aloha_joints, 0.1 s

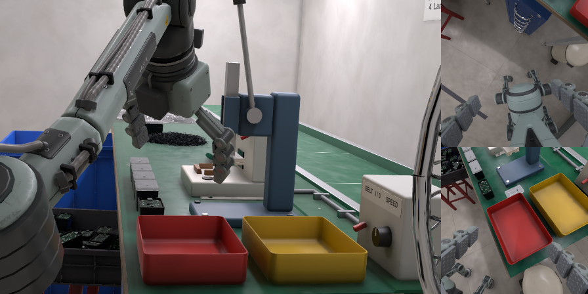R joints 34 77 -5 109 92 -83 19, 549 -393 164, 55 28 -79, 14 -96 -24, 116. L joints 134 18 -101 85 -49 97 -115, 482 5 276, 0 0 -100, 0 -100 0, 116. Torso joints 236. Camera -122 -921 309, 81 56 -15, 57 -82 5
[2.330, 0.312, -1.767, 1.478, -0.863, 1.696, -2.002, 1.00, 0.601, 1.351, -0.094, 1.896, 1.602, -1.455, 0.339, 1.00, 0.236]

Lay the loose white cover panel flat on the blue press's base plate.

[2.329, 0.311, -1.767, 1.474, -0.862, 1.698, -2.004, 1.00, 0.768, 1.226, -0.229, 1.827, 1.526, -1.502, 0.244, 0.95, 0.236]
